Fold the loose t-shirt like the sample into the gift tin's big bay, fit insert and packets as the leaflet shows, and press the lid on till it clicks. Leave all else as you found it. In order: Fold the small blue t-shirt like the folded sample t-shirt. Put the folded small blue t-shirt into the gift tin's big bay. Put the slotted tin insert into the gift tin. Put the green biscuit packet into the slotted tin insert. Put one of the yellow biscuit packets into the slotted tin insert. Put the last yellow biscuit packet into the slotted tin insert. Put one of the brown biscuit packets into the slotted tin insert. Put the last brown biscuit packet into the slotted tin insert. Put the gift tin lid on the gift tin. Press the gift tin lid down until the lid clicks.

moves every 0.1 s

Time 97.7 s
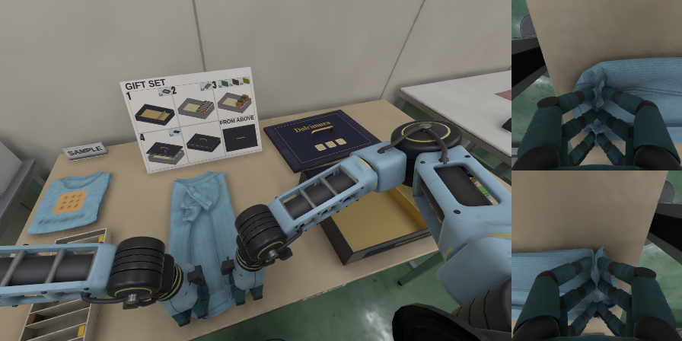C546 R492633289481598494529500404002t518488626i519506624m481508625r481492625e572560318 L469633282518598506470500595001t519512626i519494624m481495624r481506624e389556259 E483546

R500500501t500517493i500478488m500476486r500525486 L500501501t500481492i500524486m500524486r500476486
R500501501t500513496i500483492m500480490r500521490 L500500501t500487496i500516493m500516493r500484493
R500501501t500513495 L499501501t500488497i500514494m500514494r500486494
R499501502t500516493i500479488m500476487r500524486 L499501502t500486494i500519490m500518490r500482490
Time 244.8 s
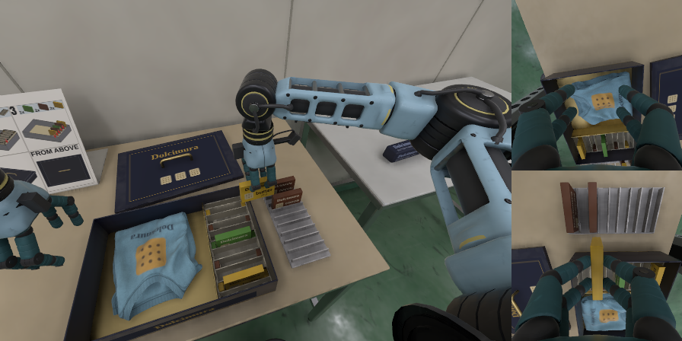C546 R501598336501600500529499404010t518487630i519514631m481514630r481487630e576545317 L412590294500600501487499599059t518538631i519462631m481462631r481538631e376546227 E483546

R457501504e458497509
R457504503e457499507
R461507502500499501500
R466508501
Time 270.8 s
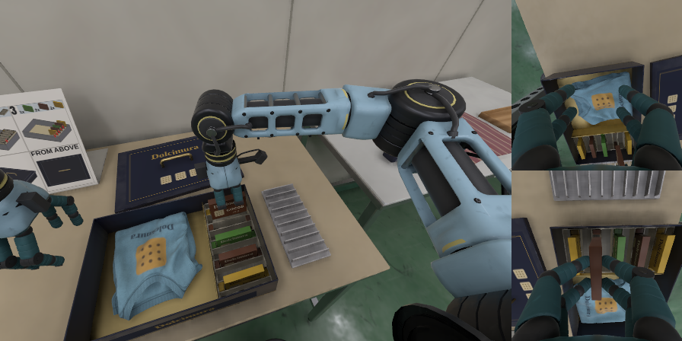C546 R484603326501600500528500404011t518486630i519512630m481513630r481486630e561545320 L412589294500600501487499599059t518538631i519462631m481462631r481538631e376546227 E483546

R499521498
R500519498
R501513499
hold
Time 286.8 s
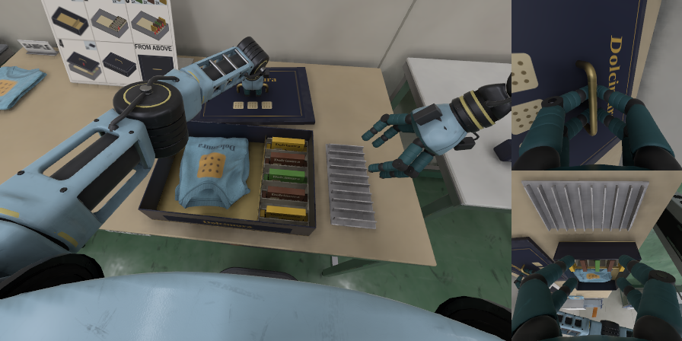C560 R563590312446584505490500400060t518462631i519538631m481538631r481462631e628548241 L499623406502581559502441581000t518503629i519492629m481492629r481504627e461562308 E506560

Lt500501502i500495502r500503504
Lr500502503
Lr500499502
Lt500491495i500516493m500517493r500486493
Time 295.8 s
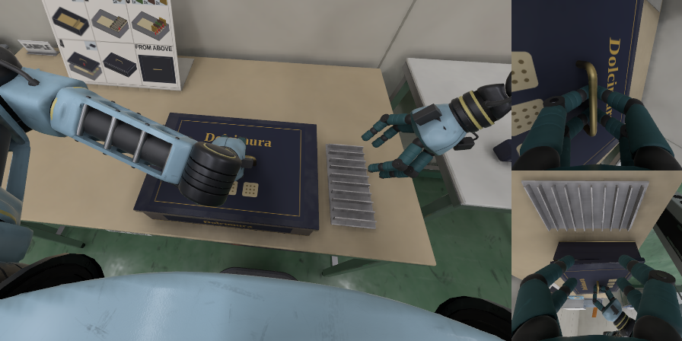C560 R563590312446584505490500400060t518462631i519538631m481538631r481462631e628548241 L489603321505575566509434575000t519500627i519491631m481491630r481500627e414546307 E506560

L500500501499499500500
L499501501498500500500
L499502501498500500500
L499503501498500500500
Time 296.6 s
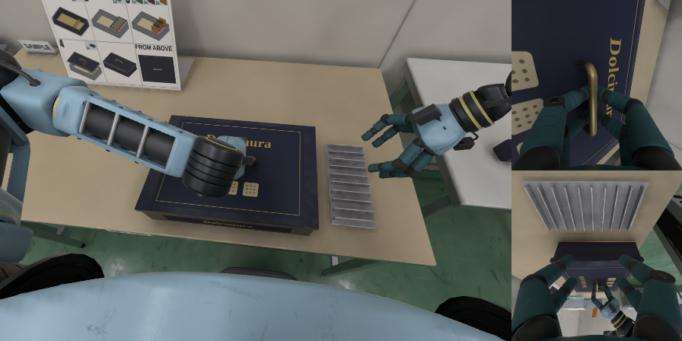C560 R563590312446584505490500400060t518462631i519538631m481538631r481462631e628548241 L489605322504579562509438578000t519500627i519491631m481491630r481500627e414547307 E506560

L499503499
L499503499
L500503499
L500503499
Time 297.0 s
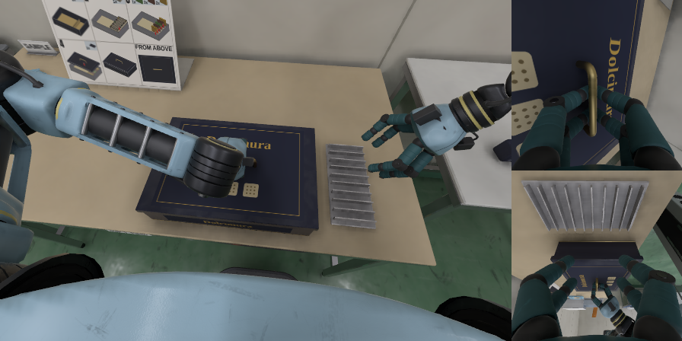C560 R563590312446584505490500400060t518462631i519538631m481538631r481462631e628548241 L489607322504579561509438578000t519500627i519491631m481491630r481500627e414548307 E506560

L499503499
R499500499 L499503499
L499503499
hold
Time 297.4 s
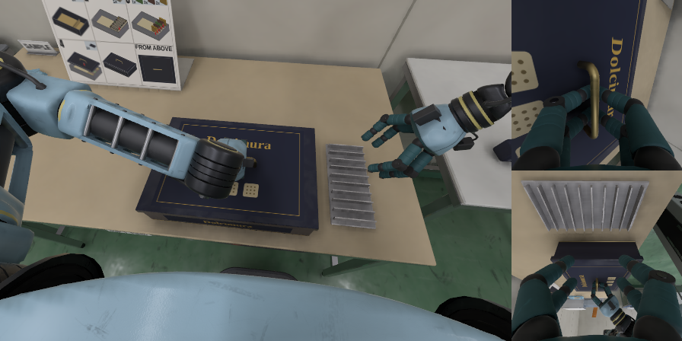C560 R563590312446584505490500400060t518462631i519538631m481538631r481462631e628548241 L489608322504579561509439578000t519500627i519491631m481491630r481500627e414548307 E506560

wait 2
L499500499
L499501499
L499502499t500482488i500533475m500534475r500474479
L499503499t500488493i500526483m500526483r500481486
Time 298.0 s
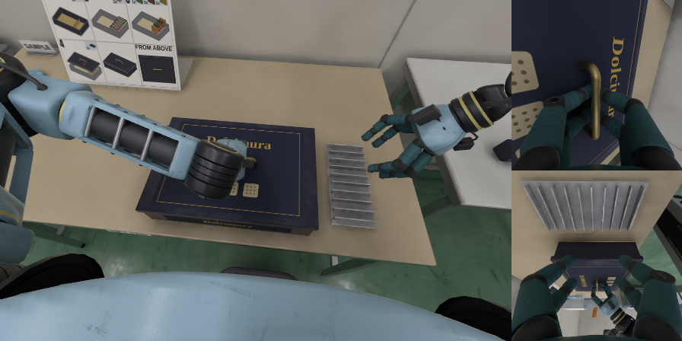C560 R563590312446584505490500400060t518462631i519538631m481538631r481462631e628548241 L489608322504579561509439578000t519500627i519491631m481491630r481500627e414549307 E506560

L499504499t500487492i500527482m500527482r500480485
L499505499t500480486i500536471m500536471r500471475
L499499499m500535472r500470475
L499499500i500535472
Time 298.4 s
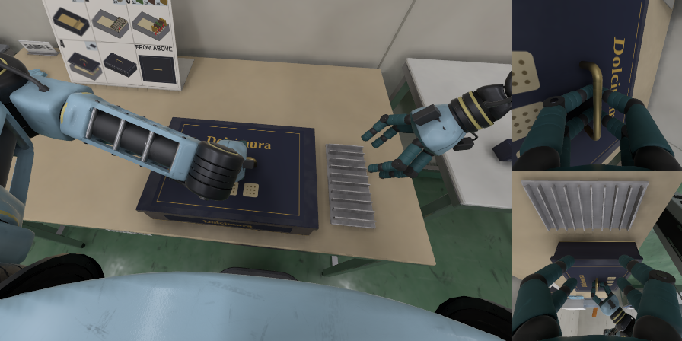C560 R563590312446584506490500400060t518462631i519538631m481538631r481462631e628548242 L489609323504579562509438578000t519501628i519492630m481493630r481501627e414549307 E506560

Li500536472m500535472r500469475
Lr500469476
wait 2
Lt500482488i500532476m500532476r500473479
L499502499t500488493i500524484m500524484r500481487
L499505499t500494497i500516491m500515491r500489493
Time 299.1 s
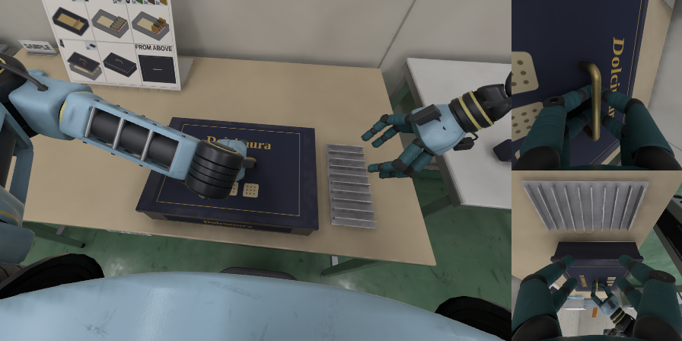C560 R563590312446584505490500400060t518462631i519538631m481538631r481462631e628548241 L489608323504579561509439578000t519501627i519491630m481492630r481501627e414549307 E506560

L499508498t500501500i500506497m500506497r500499499
L499510499t500505502i500498500m500498500r500505501
L499510499i500497500
Lm500495501r500501500
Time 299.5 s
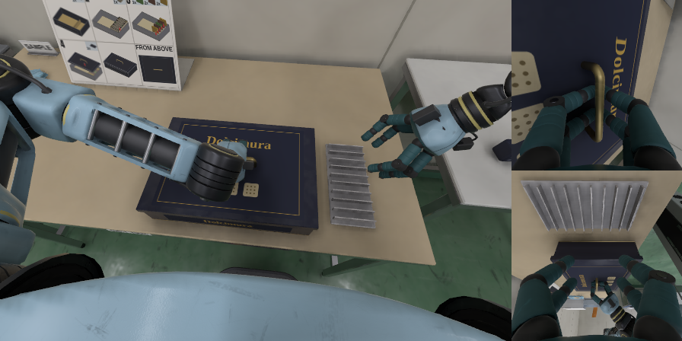C560 R563591313446584506490500400060t518462631i519538631m481538631r481462631e628548242 L489610323504579562509438578000t519507630i519495628m481496627r481509629e414550307 E506560

Lt500500499i500494502
Lm500493503
L499506501i500492503
L499507501m500492504
hold
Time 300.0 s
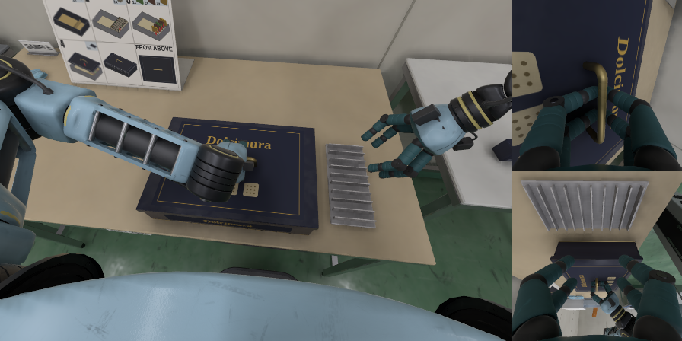C560 R563591313446584506490500400060t518462631i519538631m481538631r481462631e628548242 L489610323504579562509438578000t519509629i519497626m481497625r481510630e414550307 E506560

L499507501
L500507501
hold
L500508501
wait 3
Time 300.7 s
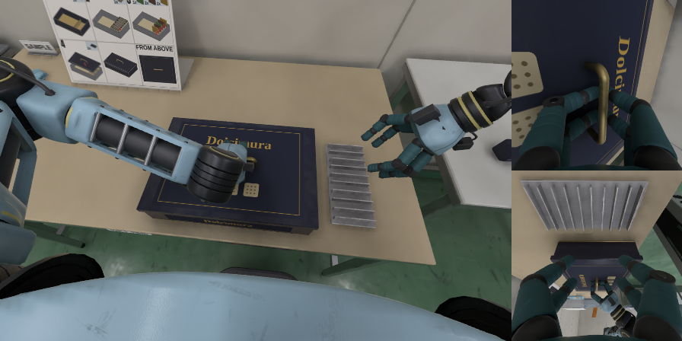C560 R563590313446584506490500400060t518462631i519538631m481538631r481462631e628548242 L489611323505579562509438578000t519510630i519498625m481499624r481511630e414551308 E506560

Li500490505
hold
hold
hold
hold
Lt500498500
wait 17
Lm500490505
hold
hold
hold
hold
hold
Lr500497499
hold
hold
hold
hold
hold
hold
L500502501
L500503502
L500501502
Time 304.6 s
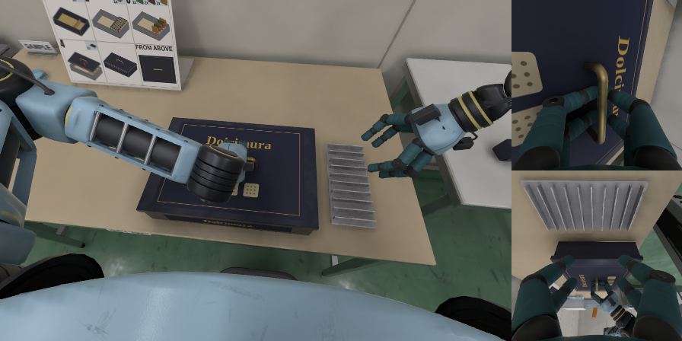C560 R563590313446584506490500400060t518462631i519538631m481538631r481462631e628548242 L489611322504579561509439578000t519510630i519497625m481498625r481510630e414551307 E506560

L500500502
L500499502
L499498502m500493504
Lt500489494i500507496m500508497r500483491
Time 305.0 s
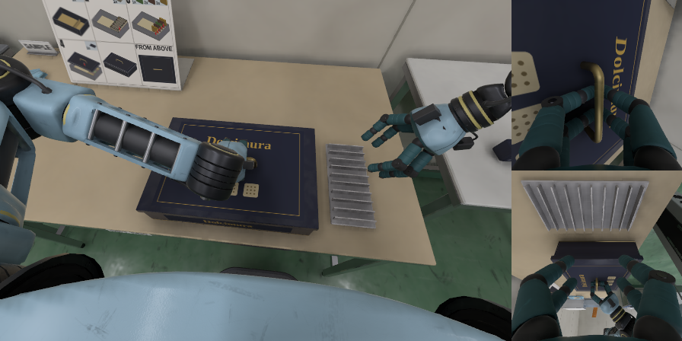C560 R563590313446584506490500400060t518462631i519538631m481538631r481462631e628548242 L489610323504579561509439579000t519508630i519493627m481494627r481509630e414550307 E506560

Lt500480487i500521485m500522485r500471479
Lt500477483i500529477m500529477r500466472
Lt500484489i500521485m500522484r500475481
Lt499491495i500513493m500513492r500483489
Lt499497498i500503498m500504498r500492495
Lt500503502i500494503m500494502r500502500
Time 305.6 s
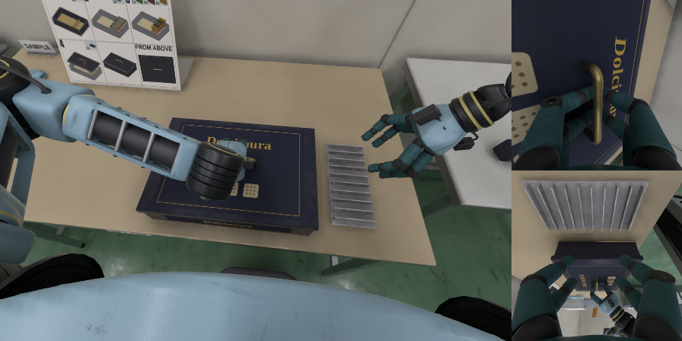C560 R563590312446584506490500400060t518462631i519538631m481538631r481462631e628548241 L489610323504579561509439578000t519505627i519494626m481495626r481506628e414550307 E506560

Lt500505502i500491503m500492503r500504501
L500499499i500492503r500504501
Lt500499500i500498501m500498501r500497499
L499500499t500486492i500515491m500515491r500480488
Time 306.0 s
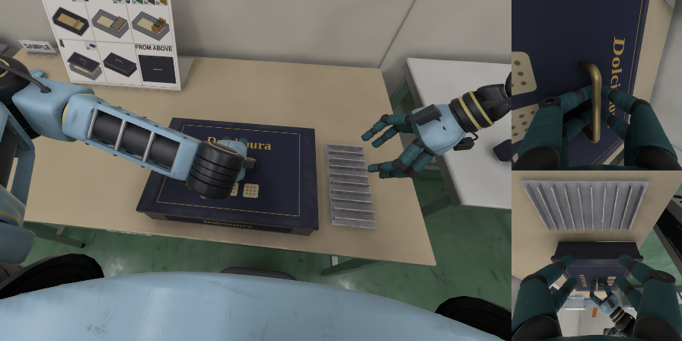C560 R563590312446584505490500400060t518462631i519538631m481538631r481462631e628548241 L489609323504579561509438578002t519509629i519491627m481493627r481509628e414550307 E506560

L499500499t500476485i500529479m500528479r500467475
Lt500478485i500529478m500529477r500469475
Lt500481487i500527479m500527478r500472476
Lt500482488i500526480m500526479r500473477
Lt500483488i500525480
Lt500485489i500522482m500523482r500476480
Lt500490493i500515489m500516488r500483487
Lt500496498i500507496m500508495r500491494
Lt500501502i500499502m500500501r500499500
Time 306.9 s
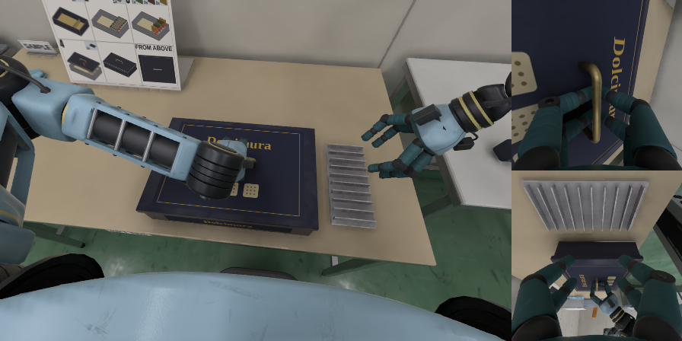C560 R563590312446584505490500400060t518462631i519538631m481538631r481462631e628548241 L489609323504579561509439578000t519505626i519493625m481493625r481505625e414550307 E506560

Lt500506504i500492505m500492504r500507504
hold
Lm500494503
Lt500490495i500512494m500512494r500486492
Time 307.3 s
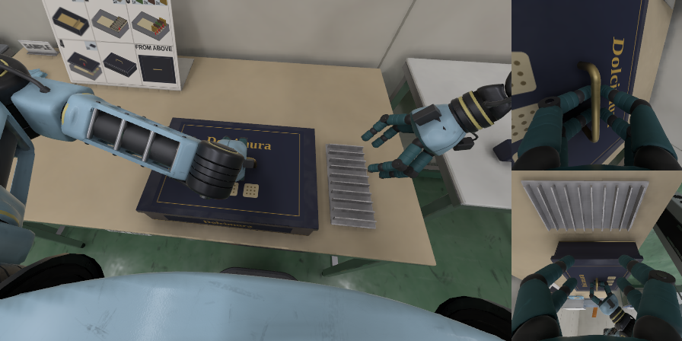C560 R563590312446584506490500400060t518462631i519538631m481538631r481462631e628548241 L489609323504579561509438578003t519510629i519490628m481491627r481510629e414550307 E506560

Lt500478487i500527482m500526483r500470479
Lt500475484i500532476m500532477r500465474
R499499499 Lt500482489i500525483m500525483r500474481
Lt500488494i500517490m500517490r500482489
Lt500495498i500508496m500509496r500490495
Lt500501501i500499501m500499501r500499500
Lt500505503i500492504m500493504r500506503
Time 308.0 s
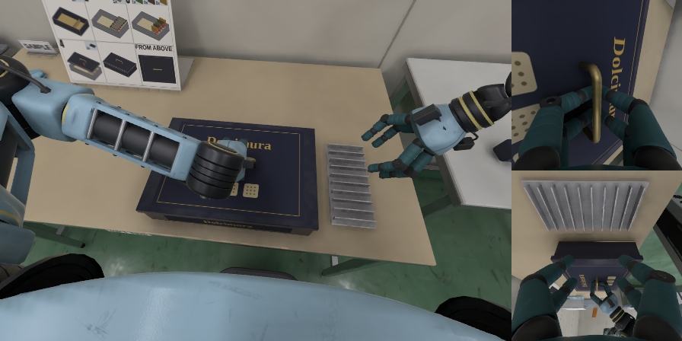C560 R563590312446584505490500400060t518462631i519538631m481538631r481462631e628548241 L489609323504579561509439578000t519505628i519493626m481493627r481505627e414550307 E506560

Li500493503m500493503
Lm500494502
Lt500490495i500511494m500510494r500487493
Lt499479487i500526483m500525483r500471480
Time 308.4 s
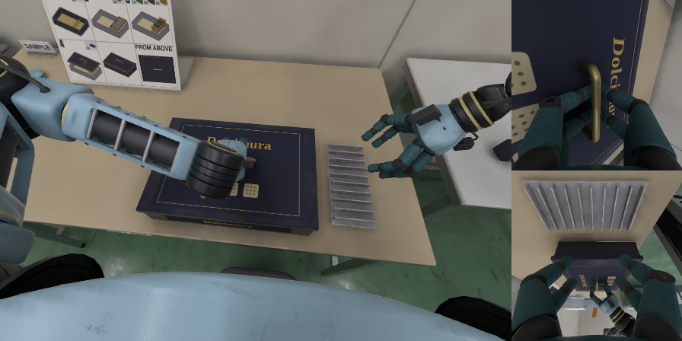C560 R563590312446584505490500400060t518462631i519538631m481538631r481462631e628548241 L489609323504579561509439578000t519505628i519493627m481493626r481506627e414550307 E506560

Lt499475483i500532476m500531476r500466473
Lt500482489i500525483m500525483r500474481
Lt500489494i500517490m500517490r500482489
Lt500495498i500508496m500508496r500491495
Lt500501501i500499501m500499501r500500501
Lt500505502i500493503m500493503r500505502
Lr500505502
Lt500502501i500497502m500496502r500502501
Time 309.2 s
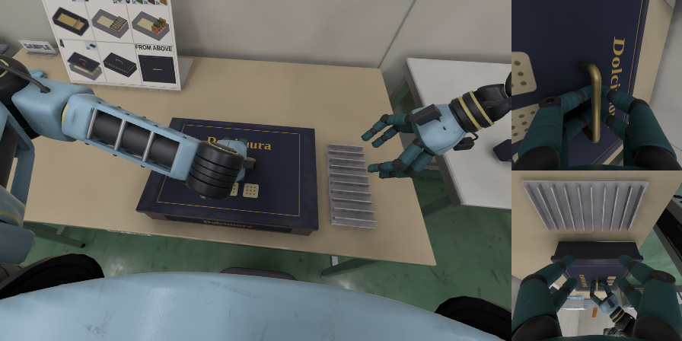C560 R563590312446584505490500400060t518462631i519538631m481538631r481462631e628548241 L489609323504579561509438578001t519508629i519491627m481492627r481508628e414550307 E506560

Lt500489494i500514492m500513493r500484491
Lt500478486i500528481m500527481r500470478
Lt500476484i500531476m500531477r500468474
Lt500482488i500525481m500526481r500473479
Lt500488493i500517489m500518489r500481487
Lt500496497i500508495m500508495r500492494
L499499498t500512503i500487504m500487504r500512503
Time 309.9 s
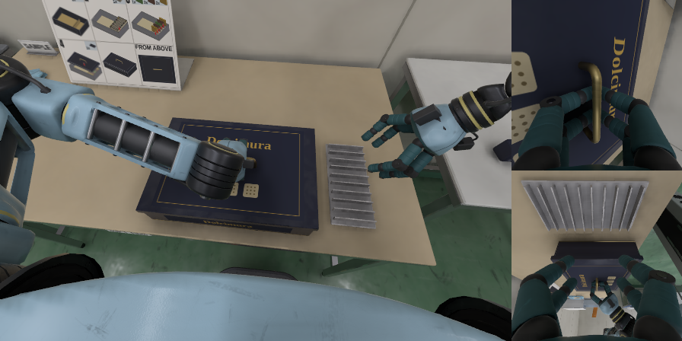C560 R563590312446584505490500400060t518462631i519538631m481538631r481462631e628548241 L489609323504579561509439578000t519504627i519494626m481494626r481504626e414550307 E506560

L499498497
L499497496t500511503
L499496495t500507502i500491503m500490503r500508503
L499496494t500506501i500492503m500490503r500507502
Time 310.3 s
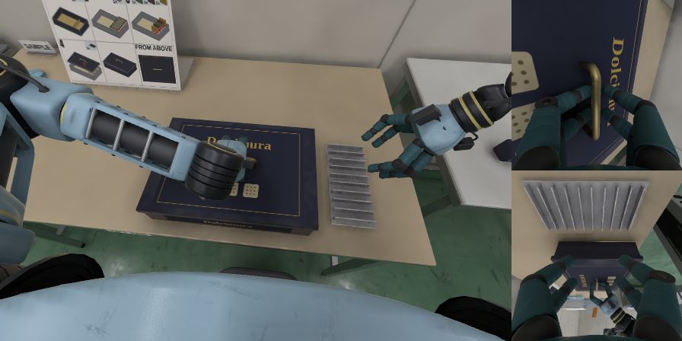C560 R563590312446584505490500400060t518462631i519538631m481538631r481462631e628548241 L489608322504579561509438578014t519516630i519486628m481487628r481515629e414550307 E506560

L499496494t500507501i500491503m500490503r500508502
L498496494t500504501i500492503m500491503r500506501
L498497495t500504500i500491502m500490502r500505500
L499497496t500502500i500492502m500491502r500503500
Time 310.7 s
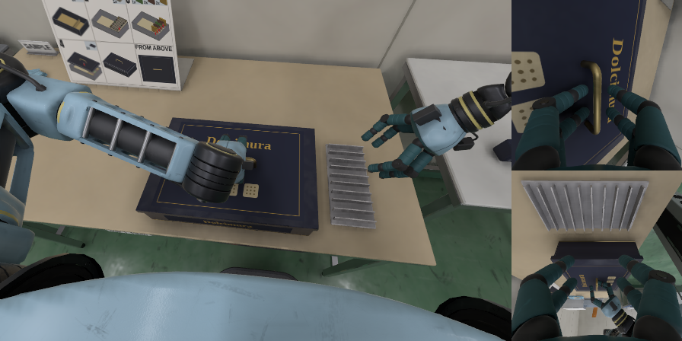C560 R563590312446584505490500400060t518462631i519538631m481538631r481462631e628548241 L488607321504579561509438578026t519522631i519480631m481481630r481522631e414549307 E506560

L499497497t500502500i500492501m500491502
L499497497t500502500i500492501m500491502r500502500
L499497497i500493501m500491502
L499497497t500503500i500492501m500490501r500503500
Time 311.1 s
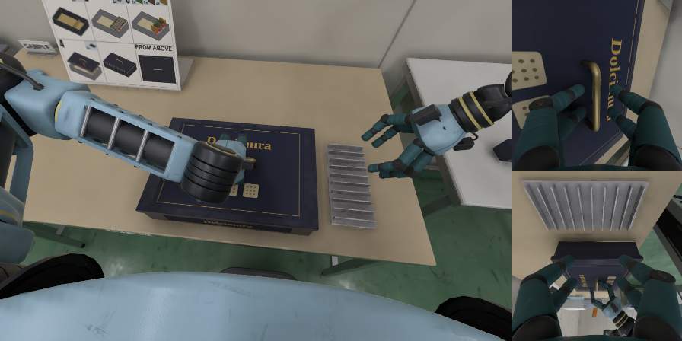C560 R563590312446584505490500400060t518462631i519538631m481538631r481462631e628548241 L489606320504579561509438578034t519525631i519475631m481476631r481525631e414549307 E506560

L499498497t500502500
Lt500501500i500495500
Li500497500r500500501
L499500498i500498500m500495500r500499500
Li500499500m500496500
hold
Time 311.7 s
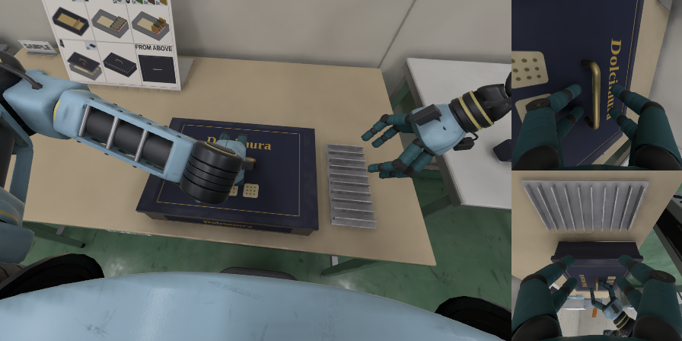C560 R563590312446584505490500400060t518462631i519538631m481538631r481462631e628548241 L489605320504579561509438578039t519527631i519471632m481472631r481526631e414548307 E506560

Li500500499m500497500
L499499499499500500500r500501500
L498494498497500500500i500501500
L498487497494501500500t500501500m500496500r500502500
L498481496490501500500m500499500r500502500
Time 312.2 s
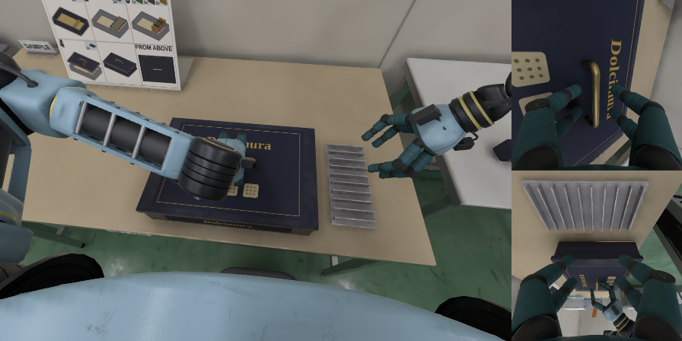C560 R563590312446584505490500400060t518462631i519538631m481538631r481462631e628548241 L488604319504581559509441580039t519527631i519472631m481470631r481526631e413548306 E506560

L498476496487502500500t500505500i500497500m500498500r500505500
L494472497485501501500m500499500
L487469498483501501500t500507500i500493500m500496500r500507500
L476467500481501502500t500506500i500494500m500495500r500507500
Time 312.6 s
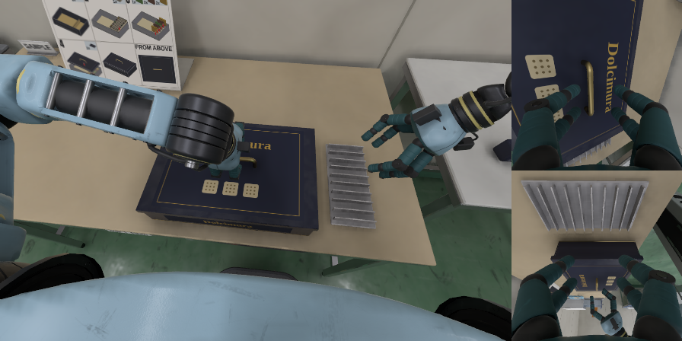C560 R563590312446584505490500400060t518462631i519538631m481538631r481462631e628548241 L487597318505588547510452587045t519531631i519470631m481468631r481530631e409543304 E506560

L466466501480501502500t500506500i500493500m500494500r500507500
L458470502482502503500t500506500i500493500m500494500r500507500
L453476502484503502500t500506500i500493500m500494500r500506500
L450482503487504502500t500506500i500494500m500494500r500506500
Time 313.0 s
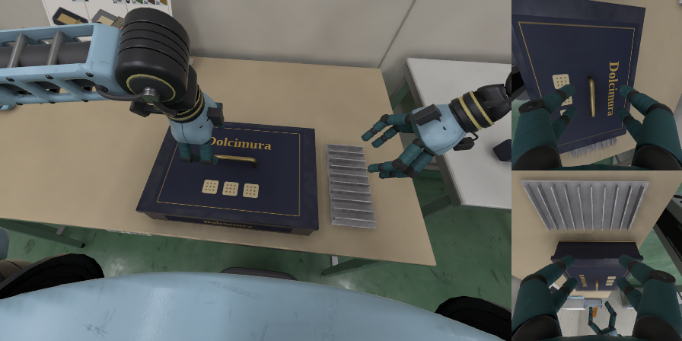C560 R563590312446584505490500400060t518462631i519538631m481538631r481462631e628548241 L475585318503597526514474596061t519539631i519461631m481461631r481539631e398541296 E506560

L447485503490504502500t500506500i500494500m500493500r500506500e464500463
L443488503491504502500t500505500i500495500r500505500e468500461
L441489503492504502500t500506500i500494500m500494500r500506500
L439491504492504502500t500504500r500505500
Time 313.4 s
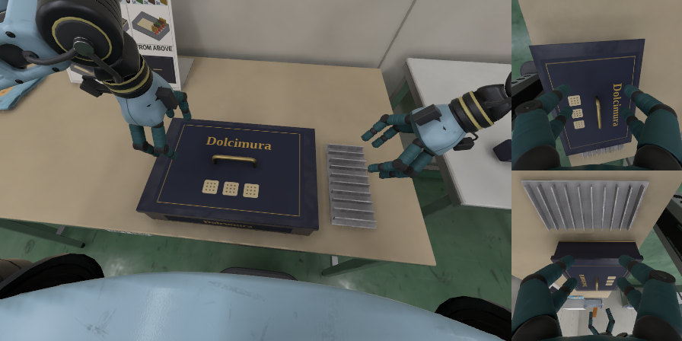C560 R563590312446584505490500400060t518462631i519538631m481538631r481462631e628548241 L459581319503599516518484597072t519545631i519456631m481456631r481544631e386541283 E506560

L438492504493504502500t500505500i500494500m500495500r500506500
L438494504493504503500
L439495504494503503500t500504500i500495500m500495500r500505500
L443497504494503503500r500503500
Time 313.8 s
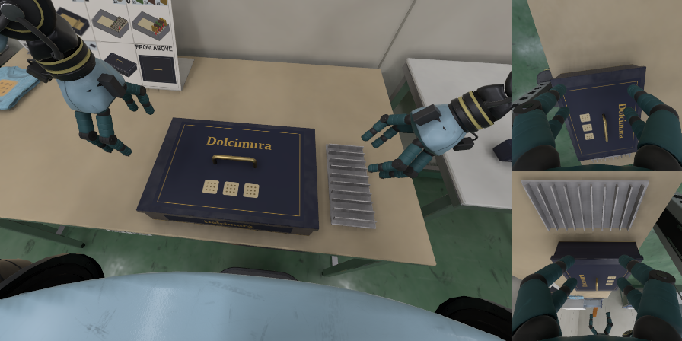C560 R563590312446584505490500400060t518462631i519538631m481538631r481462631e628548241 L437578321502600506524493597084t519550631i519450631m481450631r481550631e379543270 E506560

L447498504495502502500t500503500i500497500m500496500r500503500
L455499503495502502500
L463500502496502502500
L476500501
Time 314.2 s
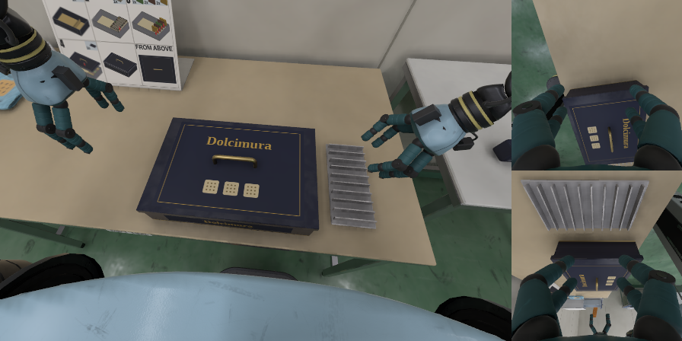C560 R563590312446584506490500400060t518462631i519538631m481538631r481462631e628548241 L421578322501600501526499596089t519553631i519447632m481447631r481552631e377545264 E506560

hold
hold
L499500499
hold
hold
